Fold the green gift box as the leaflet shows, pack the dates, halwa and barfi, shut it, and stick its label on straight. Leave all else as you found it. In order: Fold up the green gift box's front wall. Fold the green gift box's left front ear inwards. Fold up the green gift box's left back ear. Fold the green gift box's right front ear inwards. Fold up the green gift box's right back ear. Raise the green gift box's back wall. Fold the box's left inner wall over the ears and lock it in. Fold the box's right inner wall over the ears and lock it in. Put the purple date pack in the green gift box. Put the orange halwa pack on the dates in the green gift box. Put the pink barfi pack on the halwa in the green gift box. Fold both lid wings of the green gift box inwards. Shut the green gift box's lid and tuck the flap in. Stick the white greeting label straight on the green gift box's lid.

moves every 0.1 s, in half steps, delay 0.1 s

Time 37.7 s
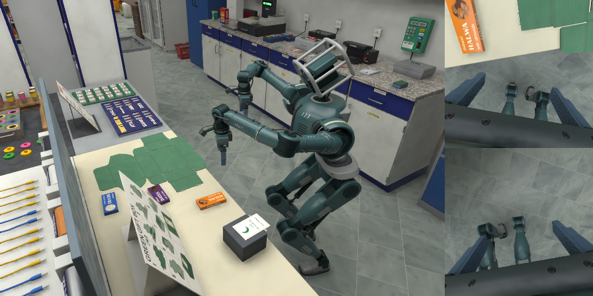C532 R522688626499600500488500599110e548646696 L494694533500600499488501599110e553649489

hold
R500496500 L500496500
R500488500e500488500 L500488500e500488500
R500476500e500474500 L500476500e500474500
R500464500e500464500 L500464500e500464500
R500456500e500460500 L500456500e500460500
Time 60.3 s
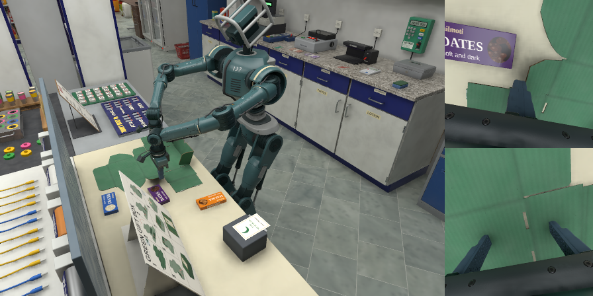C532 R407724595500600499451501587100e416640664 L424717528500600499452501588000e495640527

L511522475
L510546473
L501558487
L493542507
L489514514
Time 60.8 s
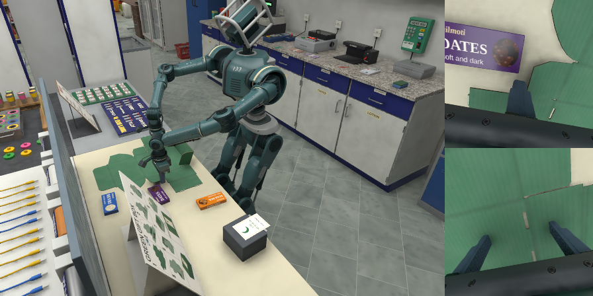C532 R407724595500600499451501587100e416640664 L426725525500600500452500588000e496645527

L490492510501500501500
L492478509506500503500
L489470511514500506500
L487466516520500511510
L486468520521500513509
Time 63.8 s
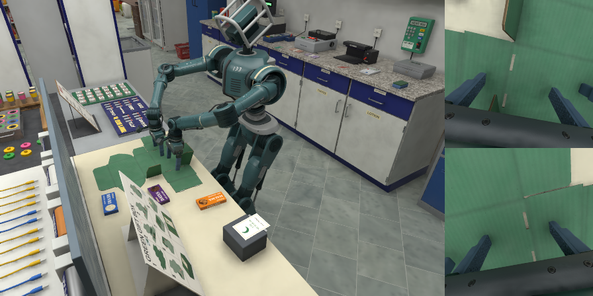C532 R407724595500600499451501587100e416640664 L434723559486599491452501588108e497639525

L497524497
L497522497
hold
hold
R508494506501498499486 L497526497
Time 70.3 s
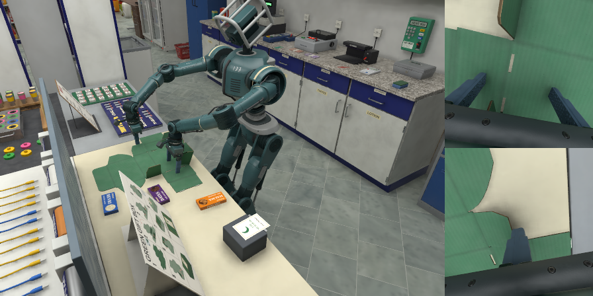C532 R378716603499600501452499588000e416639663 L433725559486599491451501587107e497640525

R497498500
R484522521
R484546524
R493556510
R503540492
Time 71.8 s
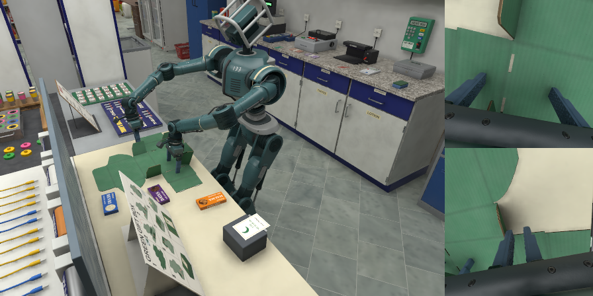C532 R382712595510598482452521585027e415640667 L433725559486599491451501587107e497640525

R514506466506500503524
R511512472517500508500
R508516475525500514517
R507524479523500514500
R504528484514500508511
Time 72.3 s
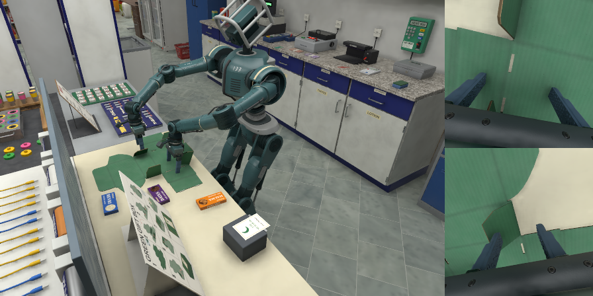C532 R386715588501600497451503587062e419639654 L433725559486599491451501587107e497640525

R500530494
R500528497503500500500
R497522500
R497504500500500500510
R497468500
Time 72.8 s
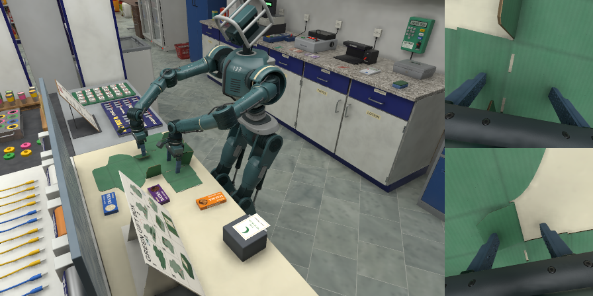C532 R387720587500600500451500587079e421642650 L433725559486599491451501587107e497640525

R496434499500500500511
R494422500501502499500
R494430503501510499504
R494458503500544500500
R496486501500580500504
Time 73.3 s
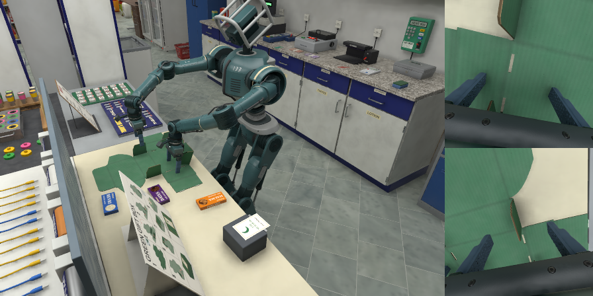C532 R386702588499600500464500593093e418632654 L433725559486599491451501587107e497640525

R494500503500598500500
R492504503500600500503
R493506504500600500500
R494506503500600500503
R493506501500600500500e500492497
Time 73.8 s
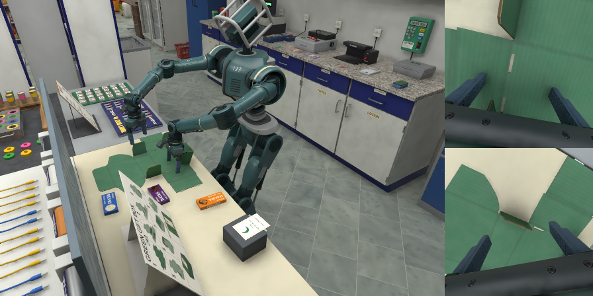C532 R385702589499600500554500584103e417631655 L433725559486599491451501587107e497640525

R493510501500594500500
R494530500500558500500
R496550501500520500500
R497540500
hold
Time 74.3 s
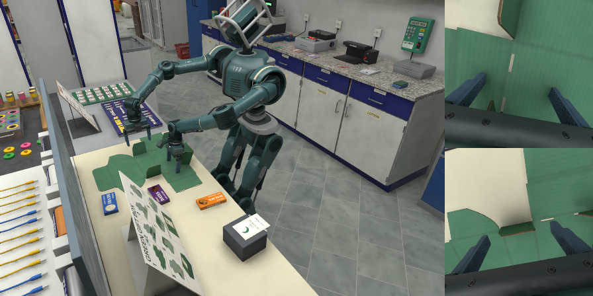C532 R385709590499600500586501552103e418634654 L433725559486599491451501587107e497640525

hold
hold
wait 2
R494506497
hold
hold
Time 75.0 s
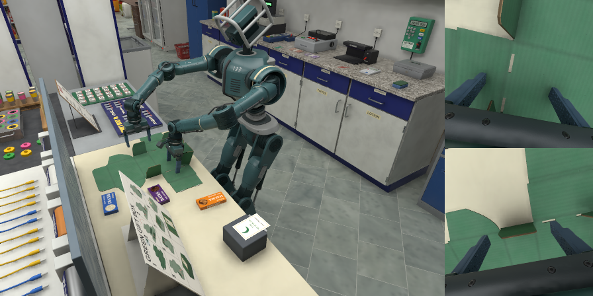C532 R384710590499600500585501552103e418634654 L433725559486599491451501587107e497640525

hold
R501532499 L501536499
R506558500501498499500 L501542499
R511546506 L501544499
R516514510
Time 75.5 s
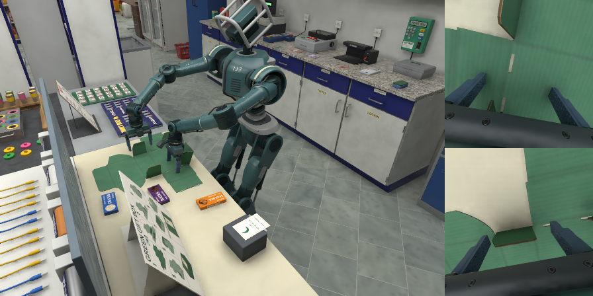C532 R386717590500600500585500553103e419638653 L433725559486599491451501587107e497640525

R518486513500500497500
R527472515503500494500
R533466518507500490500
R538470521508500486500
R542476523510498482500
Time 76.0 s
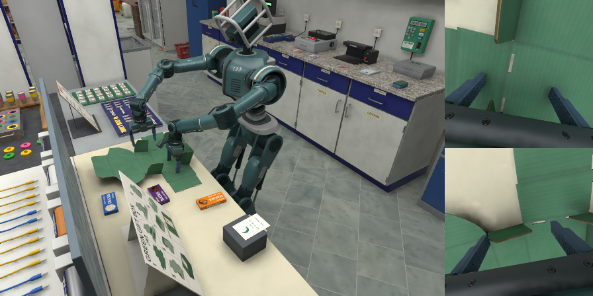C532 R392708594502600501585497552104e416631661 L433725559486599492453501588107e497640525

R545482525511498480500 L501544496
R551492528510500484500
R555502532508500489506
R558510535
R554516534507500490500e496490527
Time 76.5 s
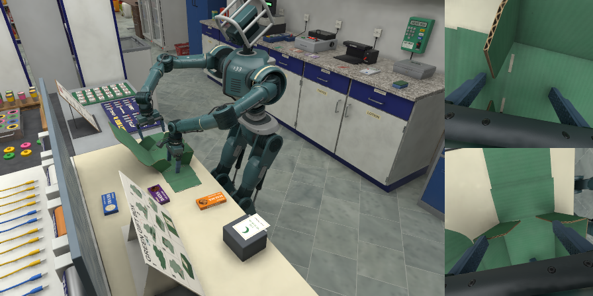C532 R405702601508600505585490552110e414627669 L433725559486599491453501588107e497640525

R537520525
R518522516
R506526508500500503500
R499530504494500511492
R494528500496500507500
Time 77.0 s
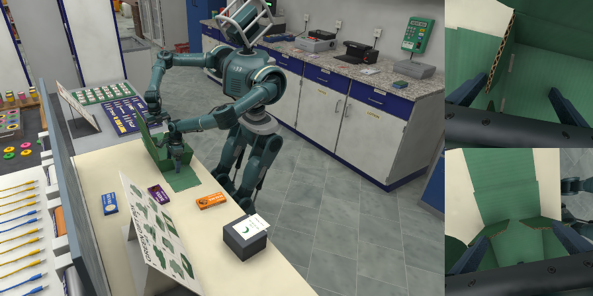C532 R410704604503600502585496553104e413624674 L433725559485599491453501588107e497640525

R492528497499500501485
R487530496500500503500
R487528496500500503500
R492528497
hold
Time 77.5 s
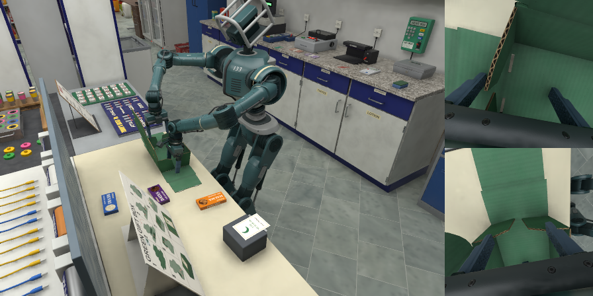C532 R408704603499600499585501553088e413624674 L433725559485599491453501588107e497640525

hold
hold
L504500499500498497492
L508456500500498497483
L506412503
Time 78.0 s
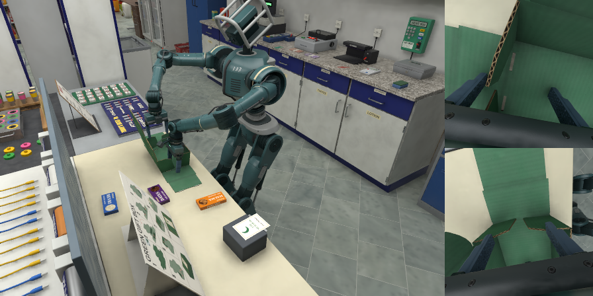C532 R408704603498600499585502553088e413624674 L434721559486599491453501588096e498638524

L508398503500498500484
R501528504504498493500 L513414493500500497500
L518434479501500496484e528454480
L528466455504500496500
L535496433504500493480
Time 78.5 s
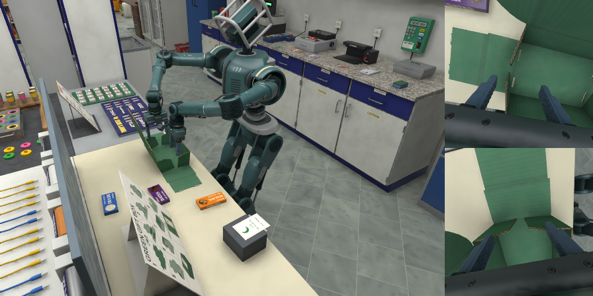C532 R408704603498600499585503553088e413624674 L440700555488599492452501588066e505625518

L539510424506500492500
L542514424506500492480
L544512422504500493500
L544512422504500493480
L542512424504500493500
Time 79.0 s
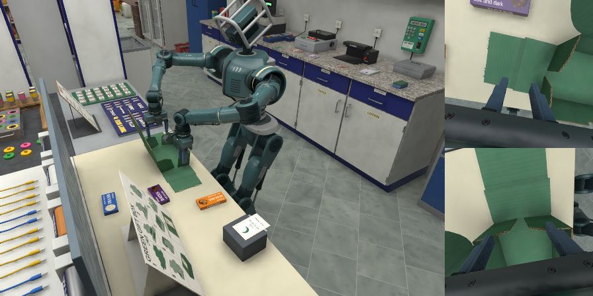C532 R408704603498600499585503553088e413624674 L452702534494600497452500588028e522627510

L541514425503500492482
L530526431503500492500e531502491
L515544439503500494486
L496566451
L483584460
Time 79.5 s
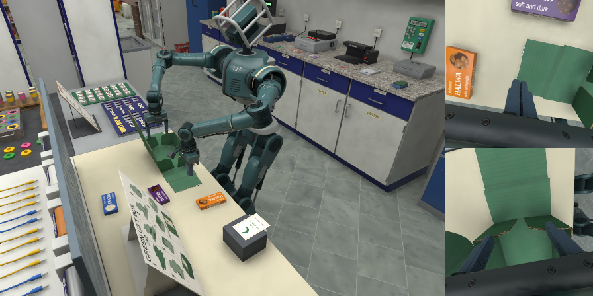C532 R408704603498600499585503553088e413624674 L459711517500600500452500588000e528631508

L483580477
L489564489
L494544494
L496528499
L497514500
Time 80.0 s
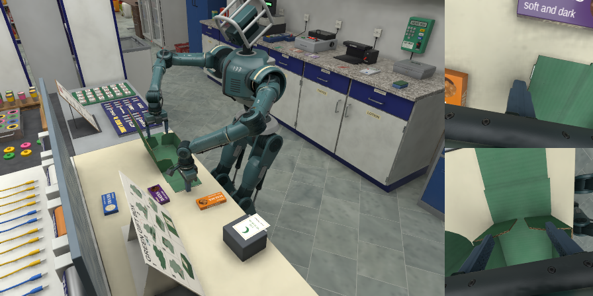C532 R408704603498600499585503553088e413624674 L457726513500600500452500588000e523638509

hold
hold
L494508511
L493506521
L494500523
L496494513
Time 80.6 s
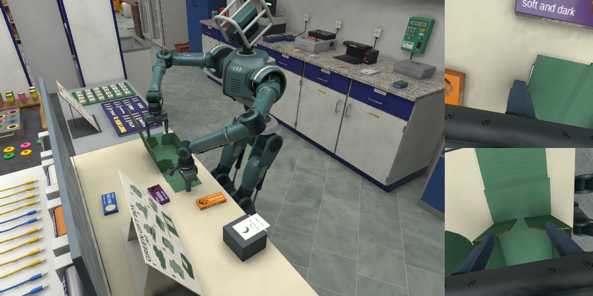C532 R408704603498600499585503553088e413624674 L456726515500600499452501588000e523638510

L494480506501502501500
L493468507
L490456510
L489448514
L486440520
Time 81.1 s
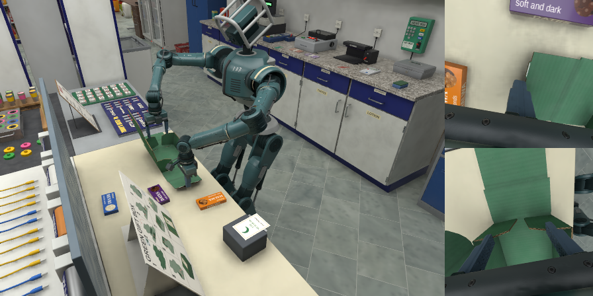C532 R408704602498600499585503553088e413624674 L456718517500600499453501588000e525634509

L484438524e496468499
L480438531e492466503
L482448530
L499498496
L517552460
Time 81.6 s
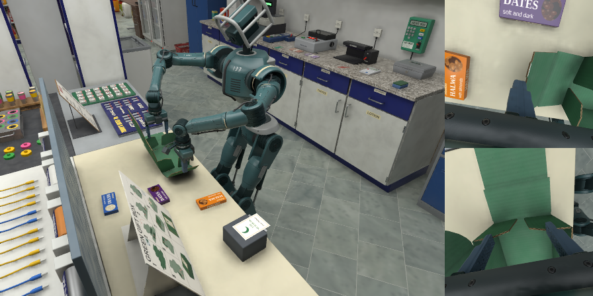C532 R408704603498600498585503553088e413624674 L453703523499600499453501588000e524628509

L521584453
L514588466
L504576484
L499558496
L493532504
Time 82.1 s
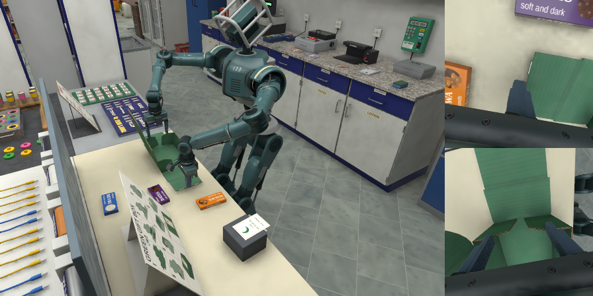C532 R408704603498600498585503553088e413624674 L457723515499600500453500588000e524637509

L490508513
L490486510
L493470507503500500500
L492454511510500504500
L489442517517500511514
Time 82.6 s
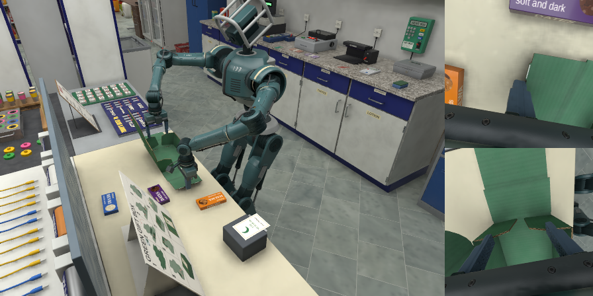C532 R408704603498600499585503553088e413624674 L456721516499600501453499588000e525636509

L484438521523500520500
L483440523524498530528e549484487
L479448530524496535500
L477454534523496537525
L476466538523494537500
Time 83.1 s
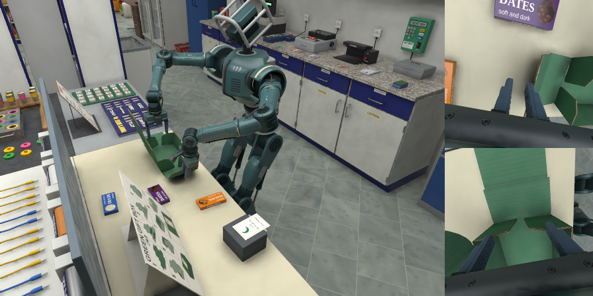C532 R408704603498600498585503553088e413624674 L453705523475595520455470584030e539633506

L476474538524492535521
L476486538523490531500
L475494540521490530520
L475502540520490528500
L475506537517490525519
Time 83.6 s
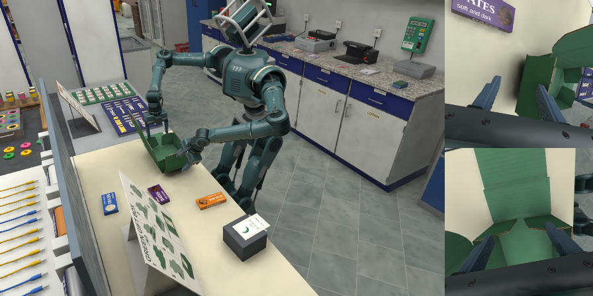C532 R408704602498600498585503553088e413624674 L447700534445576534462441571069e548638505

L476512535516490521500
L477516534516490518515
L477518534516494516500
R501528507504500493491 L477518534514496511494
R503532506506500492500 L482516530513498507500
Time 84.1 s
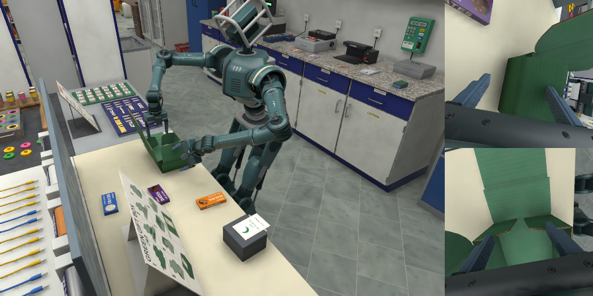C532 R408704603498600498585503553089e413624674 L441702544429558540470424557092e548644506

R503532506506500492485 L483510528510500504485
R503534506506500492500 L482506527506502503500e480502500
R501532507506500492491 L480506525501500501483e473492499
R501536507507500490500 L480508525496500499500
R500534506507500490500 L484508524492500494500
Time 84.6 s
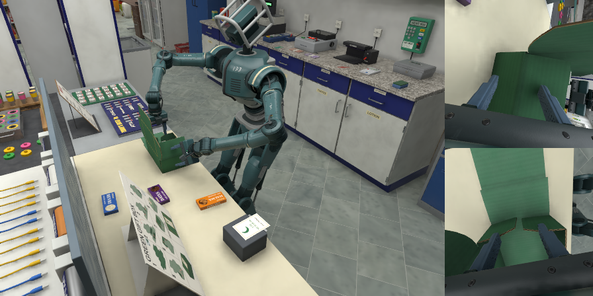C532 R408706603501600500585499553060e413625673 L437704552427553543472419552061e541645507

L489506514
hold
hold
hold
R499534504
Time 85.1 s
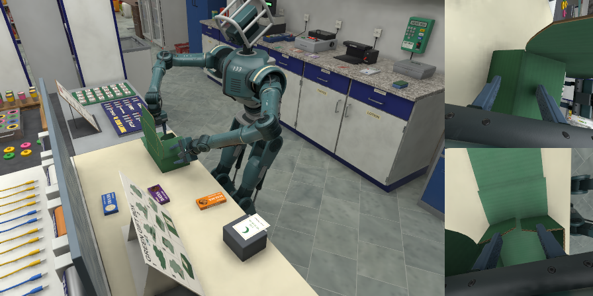C532 R409706603502600501585498553059e413625673 L436705554428556541471422555060e538641506

L494504503497502497494
L493506507490500493500
L492510514484500490500
L490510513483500492500
L490508510483498492500
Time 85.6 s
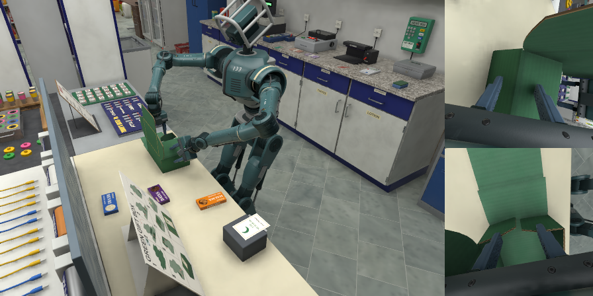C532 R409706603502600501584498553059e413625673 L436705556430562536468428561054e534640507

L490512510475498486497
L492520511460500477500
L492524509452500472500
L492526506450500470500
L494528503453498473496
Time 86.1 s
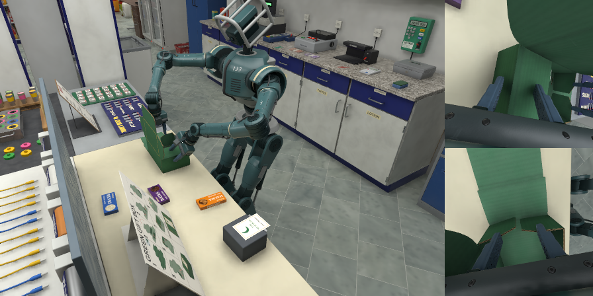C532 R409706603502600501584498553059e413625673 L434708558442581512458458580051e520640511

L496528499456498476500
L497532497463500477497
L497536497469500480500
L497536494477500486493
L500532492
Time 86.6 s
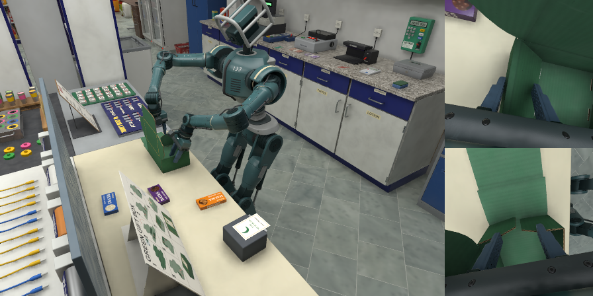C532 R409706603502600501584498553059e413625673 L434715558458589480453498588041e504639519

L501530493500500497490
L503522489501500499487
L501514490501500499490
L503510486501500499490
L504508484500500497490
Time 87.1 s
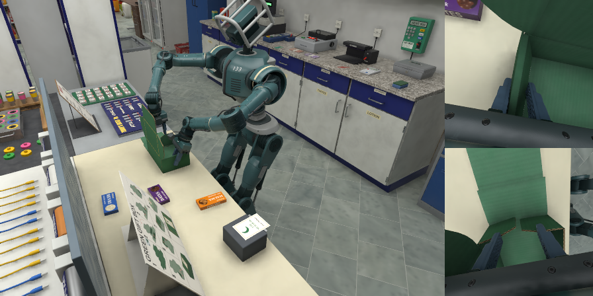C532 R409706603502600501584498553059e413625673 L435718556459589479453499588025e506641518

L504506484499500496490
L503504486496500496490
L501502487496500496490
L501502490497502497492
L499502493497502497494
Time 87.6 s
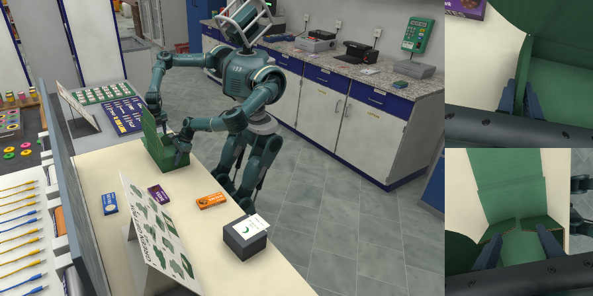C532 R409706603503600501585497553059e413625673 L436718555459589479452499588011e507640517

L499502493496500499495
L499502496499502499495
L499502496
hold
hold
L500514497501502501508
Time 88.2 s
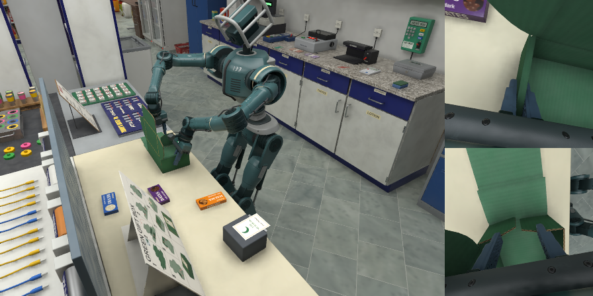C532 R409706603503600501585497553059e413625673 L436718554460589477452501588008e506640518

L499526499
L500536497
L500540497503504497508
L500538494
L500530494
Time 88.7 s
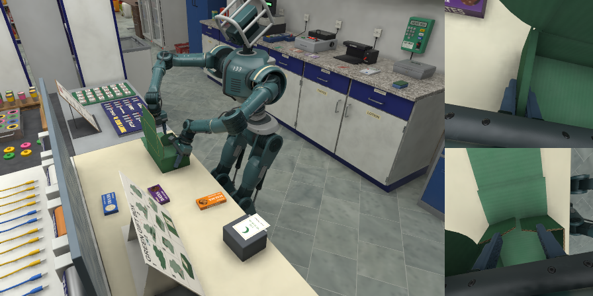C532 R409706603503600501585498553059e413625673 L436721555460589478452501588010e506642519

hold
hold
L497524494
hold
R499532504
R500524500
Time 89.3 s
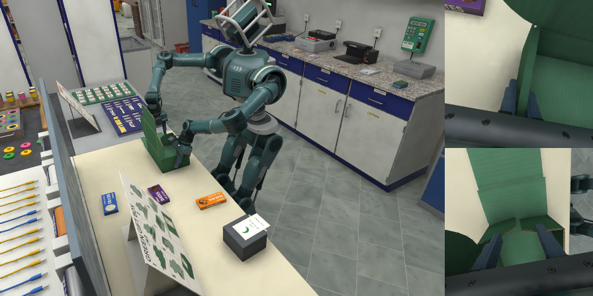C532 R409706603503600501585498553059e413625673 L436722555460589478452501588009e506642519

R503516494
R506512489 L497522494
R507512487
R504512490
R503506494501498496497
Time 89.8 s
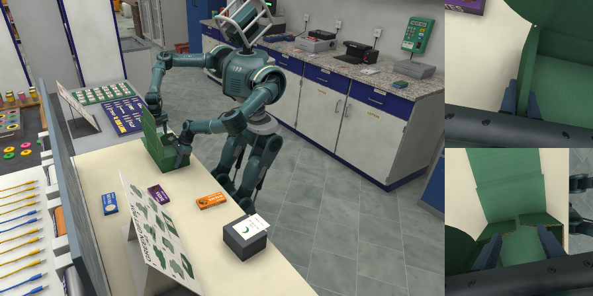C532 R410705601503600502585497553061e414625671 L436722555461589478452501588009e506642519

R504482513501486496500
R503460534501468496488
R482468558499440499500
R459496575497414500485
R449512585497404500500
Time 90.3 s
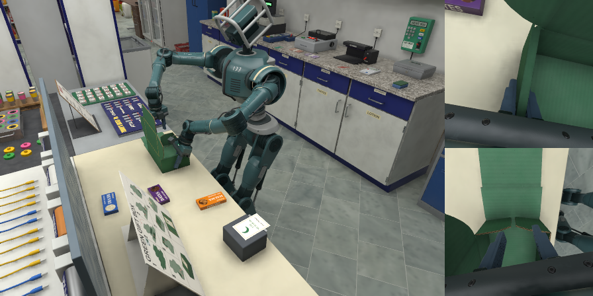C532 R408699611503600502562496578042e413623683 L436722555461589478453500588009e506642518

R449512585497400500486e506502576
R448512584497400500500
R448514581497402500486 L499522493500500503500
R449526571497410500500
R451540555500426500486
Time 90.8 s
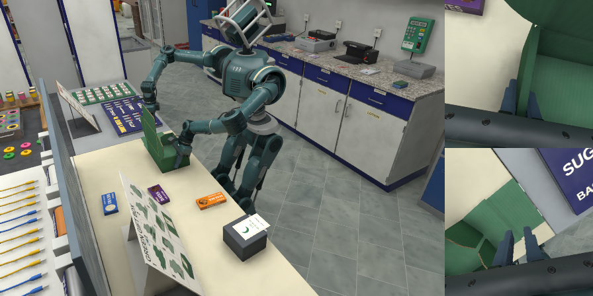C532 R394703634500600500475500597011e416625703 L436722555461589479453500588009e506642518

R452566531500458500500
R456584510500486500500
R472582500e493530470
R486566497
R493546496
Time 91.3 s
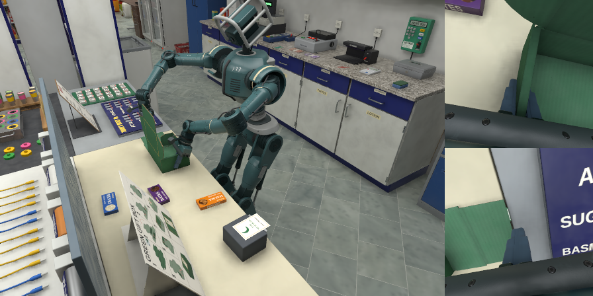C532 R384721640500600500451500587000e415634699 L436722555461589479453500588009e506642519

R497530497
R499514499
hold
hold
R503512492
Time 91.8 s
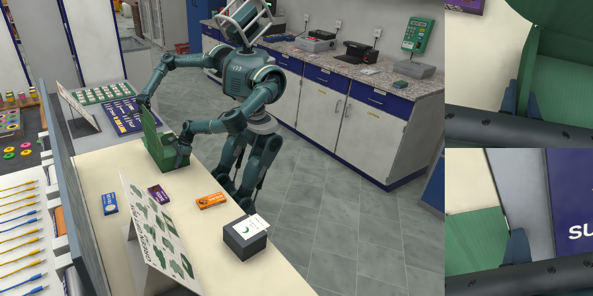C532 R384725640500600500451500587000e415635699 L436722555461589479453500588009e506642519

R506510483
R507506482
R506498483
R503484489
R503468489
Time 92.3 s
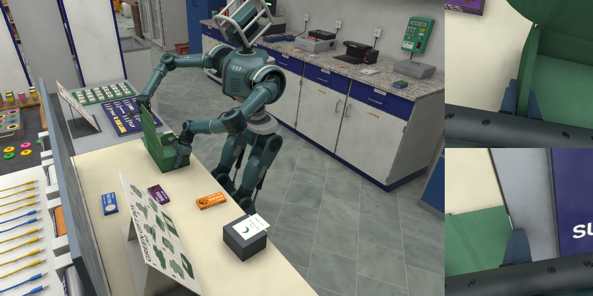C532 R384723638500600501451499587000e415634698 L436722555461589479453500588009e506642518

R506456486
R508448483
R510442479
R513438473
R517436466
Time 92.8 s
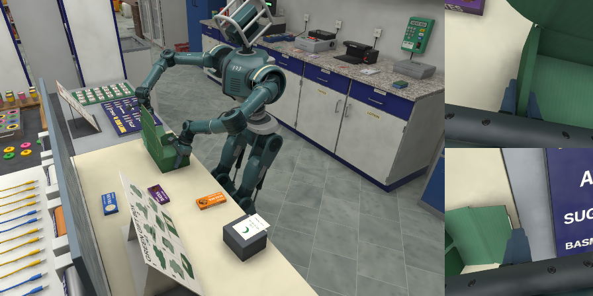C532 R386709635500600500451500587000e415628699 L436722555461589479452500588009e506642518

R515446467
R497496500
R477552534e503518514
R475584542e501528510
R482588530
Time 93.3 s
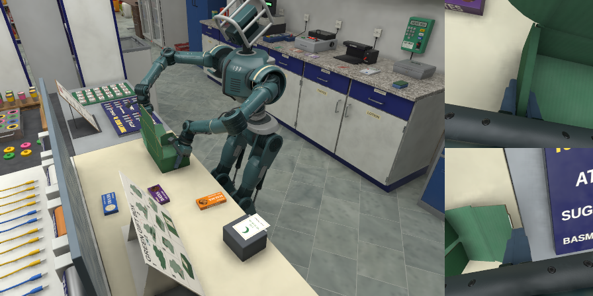C532 R385713638500600500451500587000e415629700 L436722555461589479453500588009e506642518

R490574513
R499556501
R503530492
R504508487
R504488487
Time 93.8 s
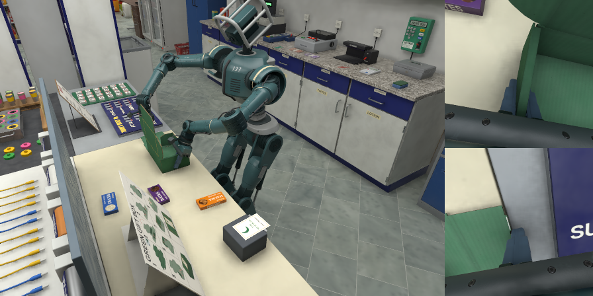C532 R384725638500600500451500587000e415635698 L436722555461589479453500588009e506642518

R503472489499500499500
R506454483490500496500
R508442477482500490514
R511438475472500492500
R514440469462502496527
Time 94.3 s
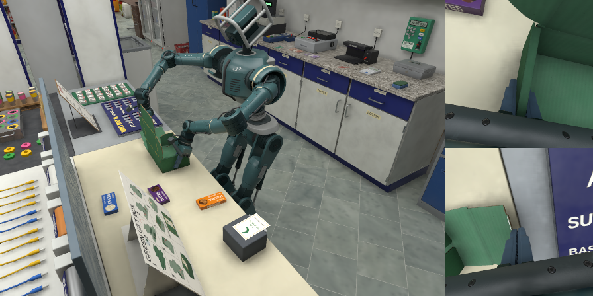C532 R386712636504599488451512586011e416631704 L436722554461589478452500588009e506642518

R517448466458504497500
R518454462456506499522
R520464460456508499500
R520474458458510500520
R521486456459510499500
